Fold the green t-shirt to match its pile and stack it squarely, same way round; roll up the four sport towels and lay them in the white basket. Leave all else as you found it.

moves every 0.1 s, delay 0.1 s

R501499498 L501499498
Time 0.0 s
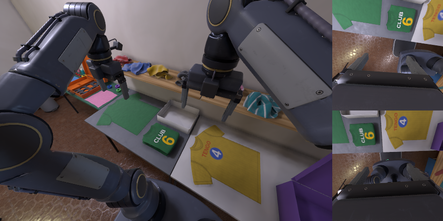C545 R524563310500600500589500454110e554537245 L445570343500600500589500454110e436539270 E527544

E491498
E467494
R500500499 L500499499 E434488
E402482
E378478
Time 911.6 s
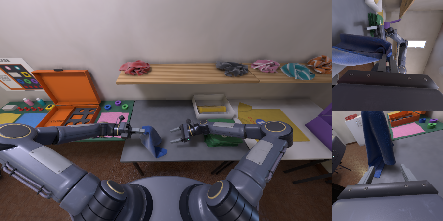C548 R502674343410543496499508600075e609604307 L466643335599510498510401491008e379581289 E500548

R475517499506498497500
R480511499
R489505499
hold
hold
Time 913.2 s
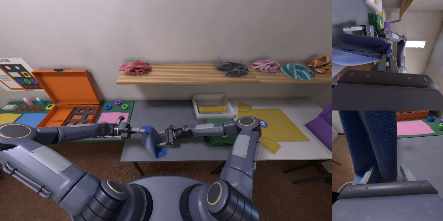C548 R480685343412547497497500600072e594615321 L466643335599510498510401491008e379581289 E500548

R499500499
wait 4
R500499500500500500483
R500498500500501501468
hold
hold
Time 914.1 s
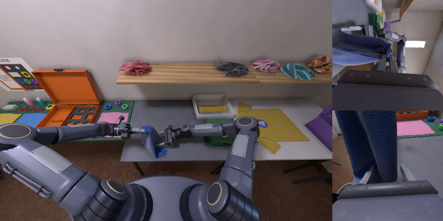C548 R479685343412547498497500600068e593616322 L466643335599510498510401491008e379581289 E500548

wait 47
R500500499500500500490
R500500499500500500490
R501499499500500500490
hold
hold
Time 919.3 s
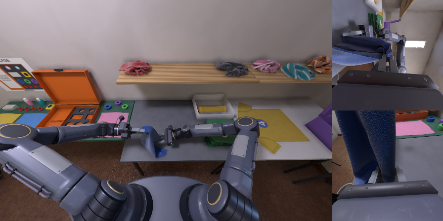C548 R479685343412547498497500600033e593616322 L466643335599510498510401491008e379581289 E500548

R500500500501500500495
hold
R500499499
hold
hold
hold
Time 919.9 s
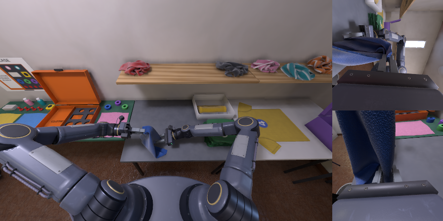C548 R479685343412547498497499600025e593616322 L466643335599510498510401491008e379581289 E500548

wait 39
R501499499500500500490
R501499499500500500490
R500500499500500500490
R500500499500500500493
hold
hold
R501499500500500500494
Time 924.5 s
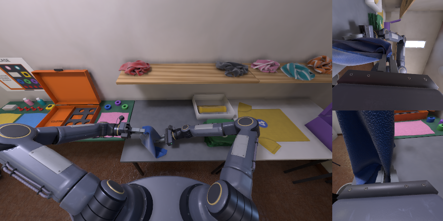C548 R479686343412547498497500600012e593616322 L466643335599510498510401491008e379581289 E500548

R501499500500500500494
hold
hold
hold
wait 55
R507498498500500497500
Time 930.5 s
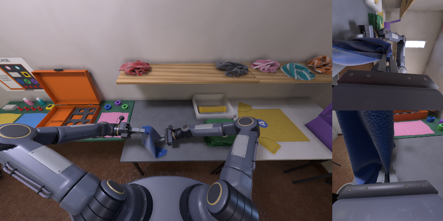C548 R479685343412547498497500600008e593616322 L466643335599510498510401491008e379581289 E500548

R514495498500500493500
R522492497501501489500
R527490496500501486500
R529487495500501485500
R529484495500500485500
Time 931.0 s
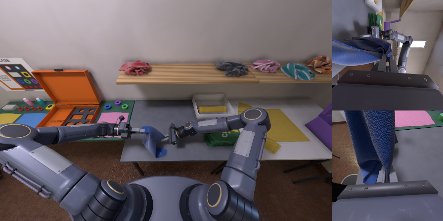C548 R489682342422562499499500600008e592599320 L466643335599510498510401491008e379581289 E500548

R527482494501500485500e478441483
R525480494501500485500e475443480
R523479494500500486500e475449477
R523478494500500486500 L500500499
R521476494500500486500
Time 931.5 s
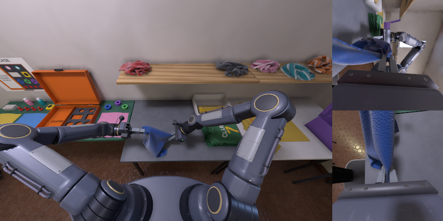C548 R503672339441581499499500600008e581568310 L466643335599510498510401491008e379581289 E500548

R520474493500500487500 L500499499
R517473494500500488500
R515473494500500489500
R512471494500499490500
R510472494501499492500
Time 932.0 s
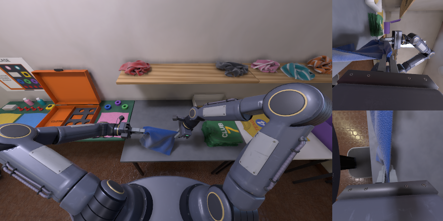C548 R513656336462593499499500600008e570547291 L466643335599510498510401491008e379581289 E500548

R508476496501500494500
R506482496500500495500
R503491498
hold
R501500499
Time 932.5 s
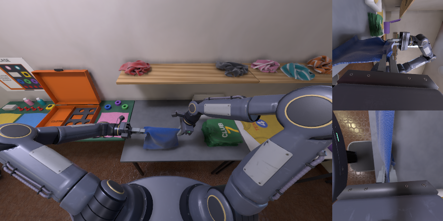C548 R515648335469595500499500600008e569543284 L466643335599510498510401491008e379581289 E500548

hold
hold
hold
hold
hold
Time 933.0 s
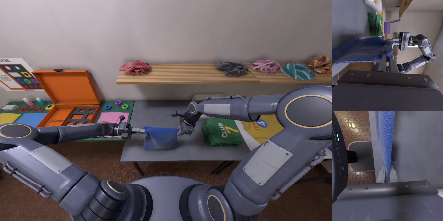C548 R514648334469595500499500600008e568543284 L466643335599510498510401491008e379581289 E500548

hold
hold
hold
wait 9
R500498506 L499499508
R500497515 L498498517
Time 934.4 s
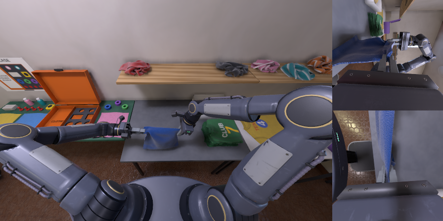C548 R514648335469595500499500600008e568544285 L466643335599510498510401491008e379582290 E500548

R499496526500501501500 L497497528500499501500
R498496534 L497496535500498501500
R498497537500501500500 L498497538
R499498538 L497499539
R499500538 L497500538
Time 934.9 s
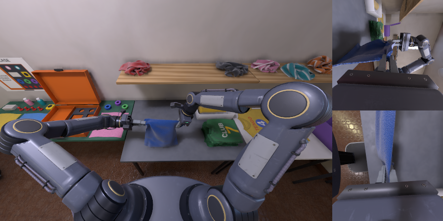C548 R513646351470595499500501600008e565548295 L466641352599510499510401491008e383586298 E500548

R500500538 L498499538
R501500530 L498499531
R501500521 L498499521
R501501511 L499500511
R501501504
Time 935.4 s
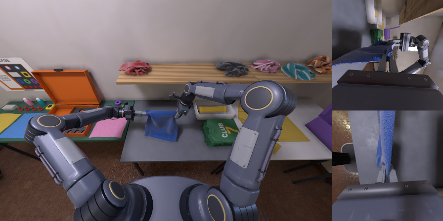C548 R513646366470595499500501600008e563554303 L465641367599511499510401491008e386591306 E500548

hold
hold
hold
hold
hold
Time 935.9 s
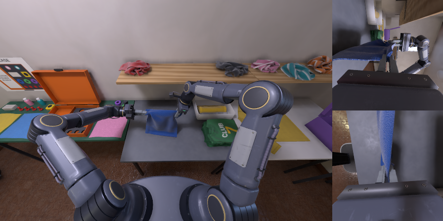C548 R513646367470595500500500600008e563554304 L465641368599511499510401491008e387591307 E500548

hold
R502511476501500501500 L500510475500500502500
R503524454501500502500 L501522452500500504500
R503535447501500503500 L501533446500499508500
R502544453500500504500 L501544453499500511500
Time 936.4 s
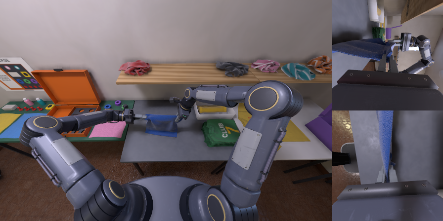C548 R513653355468595501500499600008e566551299 L465648356599514499514401491008e383588300 E500548

R501549459499500506500 L501550459499500513500
R501550461500500508500 L501554461500500515500
R501546465500500508500 L500550466500500517500
R501541470500500507500 L500545471500500518500
R501535476500500507500 L500540476500500519500
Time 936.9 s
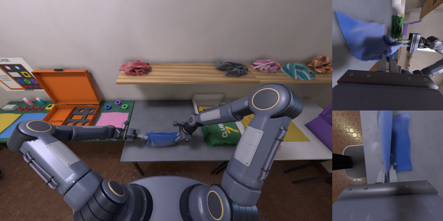C548 R513676336459591500500500600008e572558306 L466672337593536499536407491008e381590299 E500548

R500529481500500508500 L499534480500500518500
R500523485500500506500 L498527486500500515500
R501518489500500504500 L498520490500500512500
R500509494 L498511495500500508500
R500503497 L498504498
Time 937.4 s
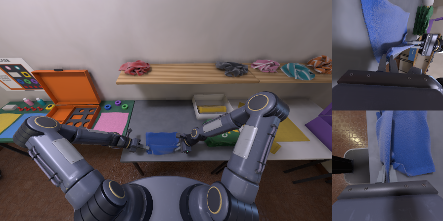C548 R513691327450587500500500600008e582573314 L466689327580560499560420491008e385588303 E500548

hold
hold
hold
R504496499500501503540
R507493499500501505540
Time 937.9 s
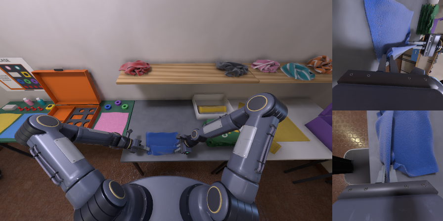C548 R513691326449586500500500600008e584574313 L466689327579561499561421491008e385588303 E500548

R508493499501500507540
R508494500501500507540
R506494499500500507540
R504494499500500507535
R504495499500500507500
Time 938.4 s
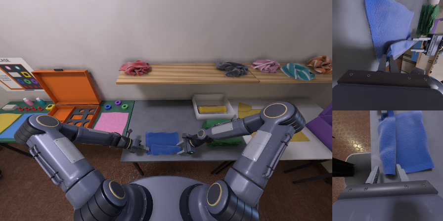C548 R517687326439579500500500600048e598580307 L466689327579562499561421491008e385587303 E500548

R504495500500500506500 L500499499501500500500
R505494500500500506500
R504494499500500507500
R504495499500500507500
R505495499500500506500
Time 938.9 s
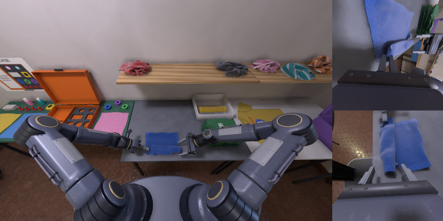C548 R519685327430572500500500600075e606585301 L466689327579561499561421491008e385588303 E500548

R504494499500500506500e513510489
R503494500500500506500e512510490
R502497500500500504500e509507493
R501499499e503503498
hold
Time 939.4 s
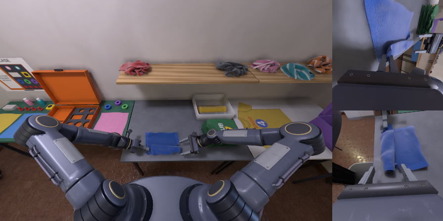C548 R521683327424565500500500600075e613591295 L466689327579561499561421491008e384588303 E500548

hold
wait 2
R498501499500500500490
R496504500500500500475
R494507500
R493509500500500500474
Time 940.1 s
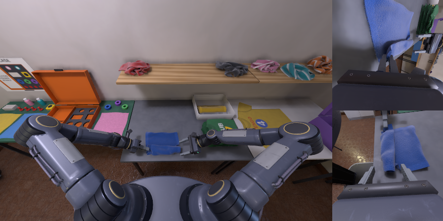C548 R519684327424565500500500600075e613593297 L466689327579561499561421491008e385588303 E500548

R493510499
R495511499
R497512499
R499512500
R500509499
